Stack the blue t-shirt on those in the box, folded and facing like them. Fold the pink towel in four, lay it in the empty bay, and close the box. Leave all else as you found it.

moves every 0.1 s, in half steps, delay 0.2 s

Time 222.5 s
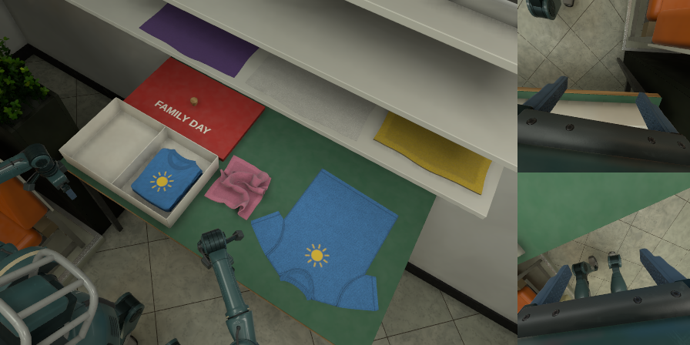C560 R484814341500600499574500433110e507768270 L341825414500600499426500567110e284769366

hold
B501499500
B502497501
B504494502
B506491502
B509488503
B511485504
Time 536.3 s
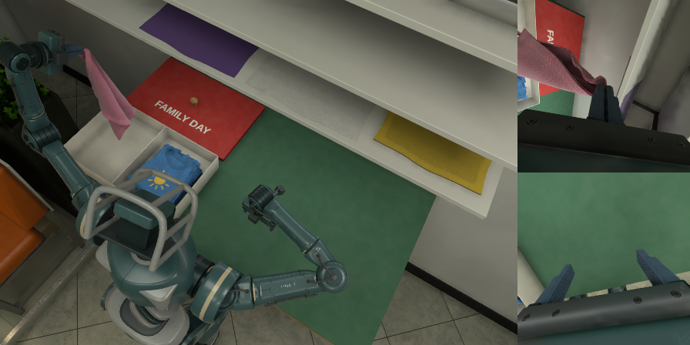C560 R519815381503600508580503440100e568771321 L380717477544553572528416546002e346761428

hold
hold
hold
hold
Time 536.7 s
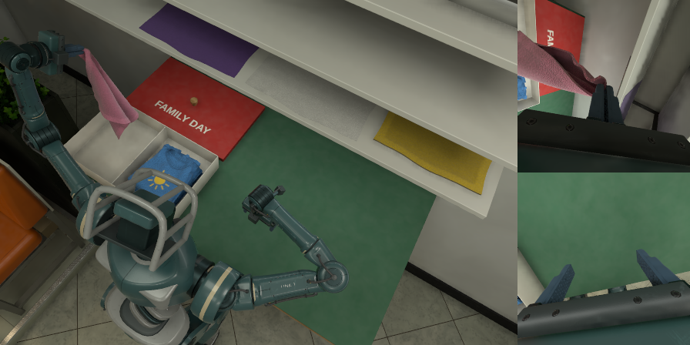C560 R519815381503600508580503440100e568771321 L380717477544553572528416546002e346761428

hold
hold
hold
hold
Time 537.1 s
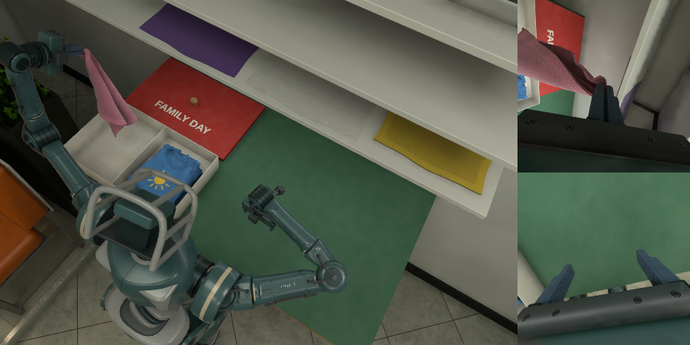C560 R519815381503600508580503440100e568771321 L380717477544553572528416546002e346761428

hold
hold
hold
hold
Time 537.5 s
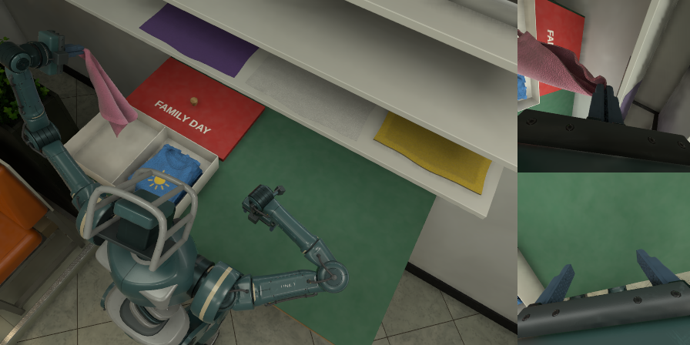C560 R519815381503600508580503440100e568771321 L380717477544553572528416546002e346761428

hold
hold
hold
hold
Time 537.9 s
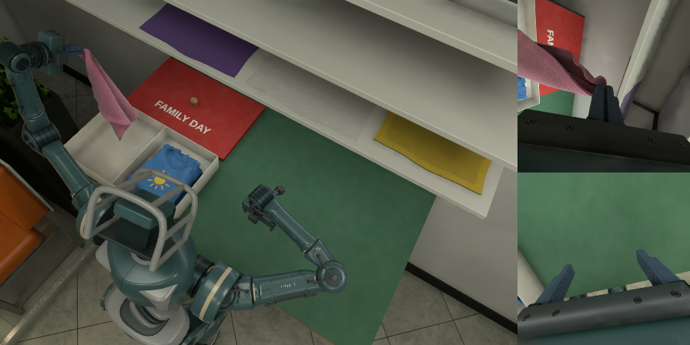C560 R519815381503600508580503440100e568771321 L380717477544553572528416546002e346761428

hold
hold
hold
hold
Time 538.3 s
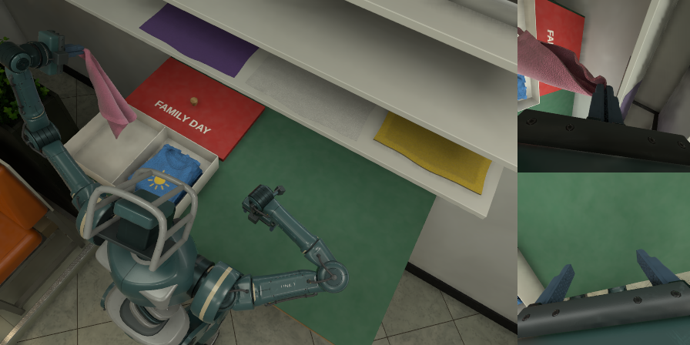C560 R519815381503600508580503440100e568771321 L380717477544553572528416546002e346761428

hold
hold
hold
hold
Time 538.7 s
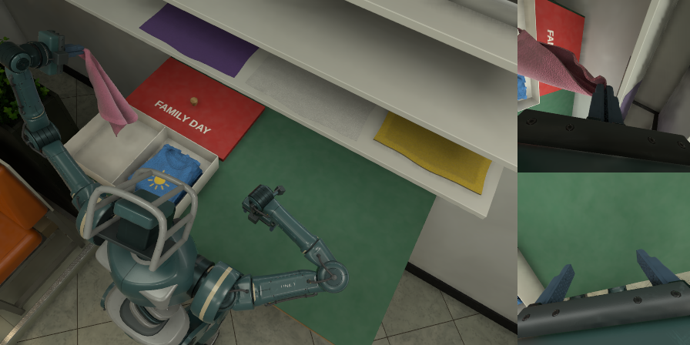C560 R519815381503600508580503440100e568771321 L380717477544553572528416546002e346761428

hold
hold
hold
hold
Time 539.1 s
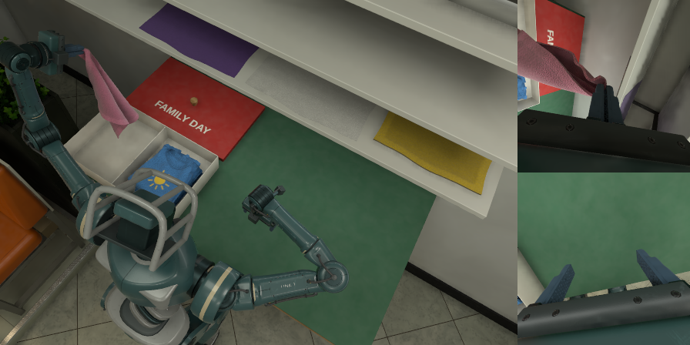C560 R519815381503600508580503440100e568771321 L380717477544553572528416546002e346761428

hold
hold
hold
hold
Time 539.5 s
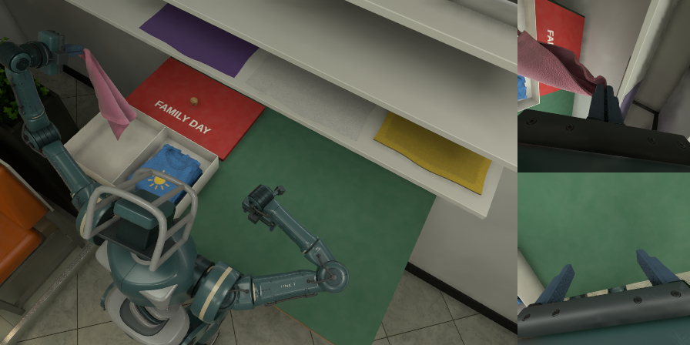C560 R519815381503600508580503440100e568771321 L380717477544553572528416546002e346761428

hold
hold
hold
hold
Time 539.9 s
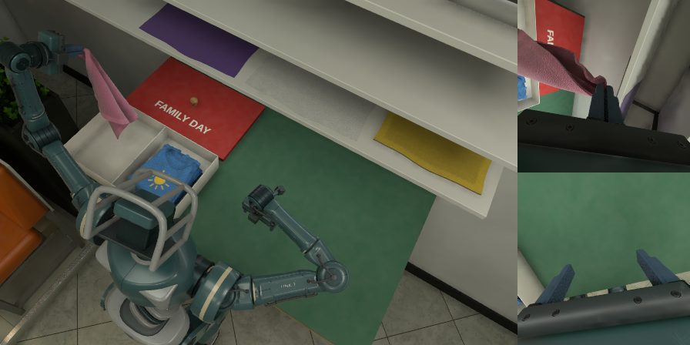C560 R519815381503600508580503440100e568771321 L380717477544553572528416546002e346761428

hold
hold
hold
hold
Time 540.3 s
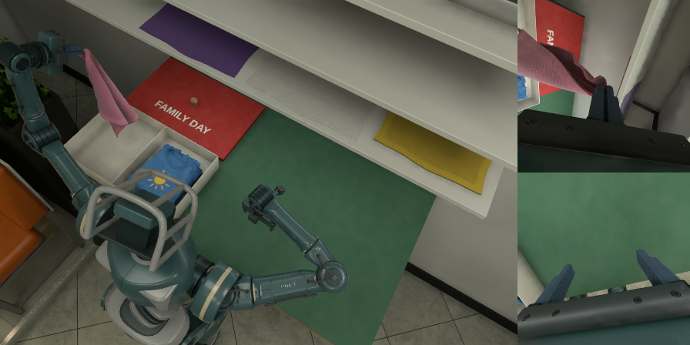C560 R519815381503600508580503440100e568771321 L380717477544553572528416546002e346761428

hold
hold
hold
hold
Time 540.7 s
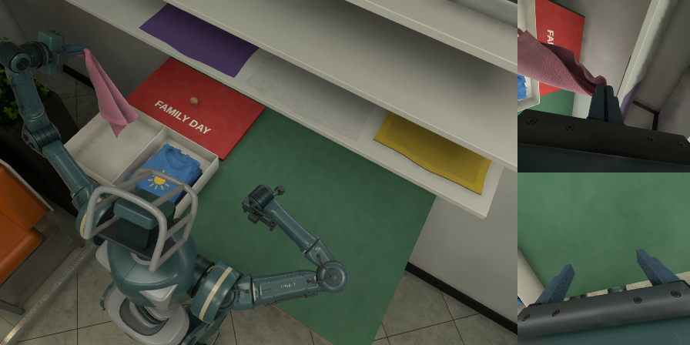C560 R519815381503600508580503440100e568771321 L380717477544553572528416546002e346761428

hold
B499497498
B498492493
B495484485
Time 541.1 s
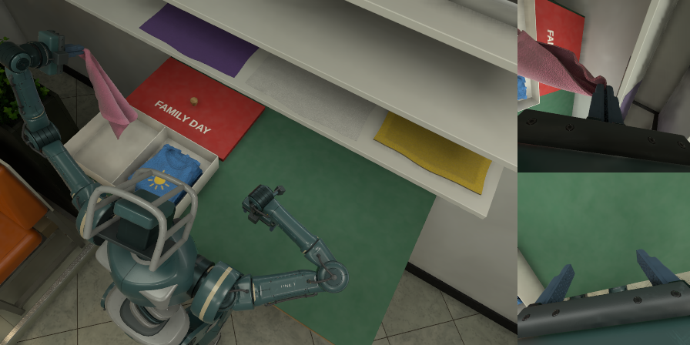C560 R519815381503600508580503440100e568771321 L380717477544553572528416546002e346761428

B493477478
B491472474
B490469471
B489468470
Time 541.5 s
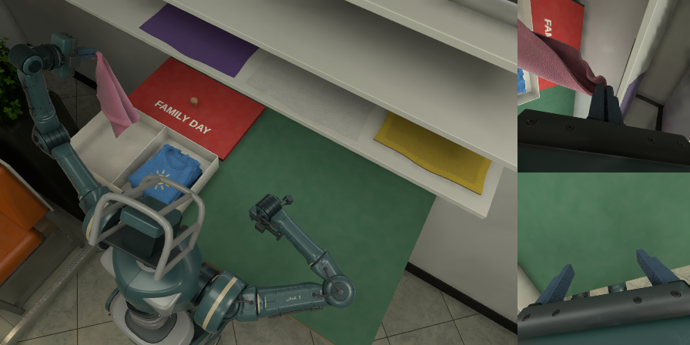C560 R526815371503600508577503437100e572771311 L393717474547553570530415544002e354761427

B490469470
B491472473
B493477478
B495483484
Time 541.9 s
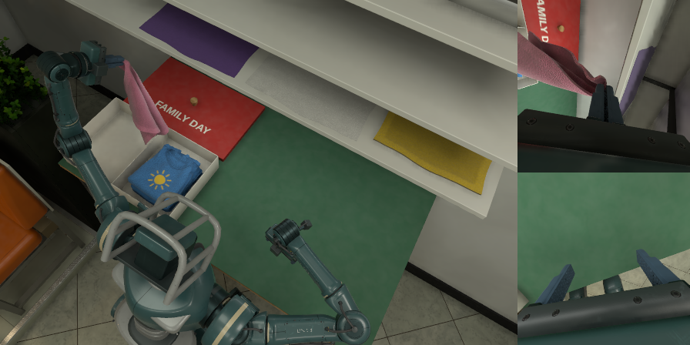C560 R539815352504600508571503430100e578771289 L414717466553553566534415541002e372761423

B497491491
hold
hold
hold
